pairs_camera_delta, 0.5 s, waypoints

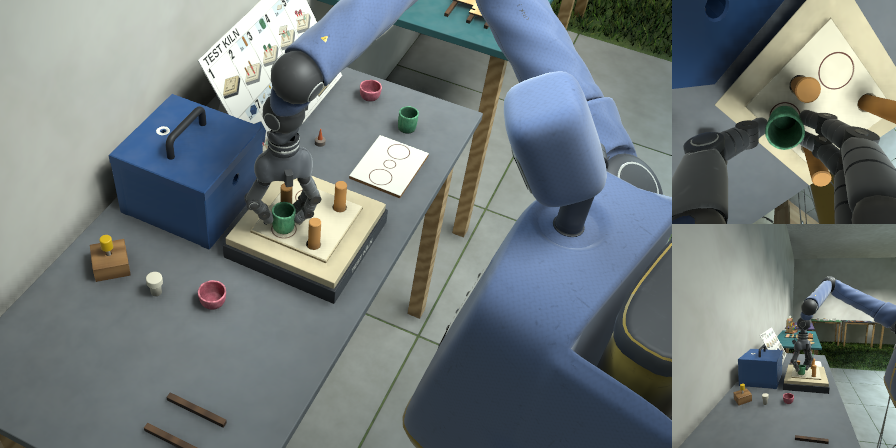R -107 -22 1723, -5 68 73, 96 -17 22, 38, tips 0 -31 177, 15 29 178, -15 29 178. Base. Camera 2164, 5 -68 -73

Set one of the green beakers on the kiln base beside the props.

position x=+0 y=+3 z=+2 grip=+8 thumb thumb_x=+0 thumb_y=-5 thumb_z=+0 index index_x=+0 index_y=+5 index_z=+0 middle middle_x=+0 middle_y=+5 middle_z=+0 | base forward=+0 left=+0 turn_left=+0.0
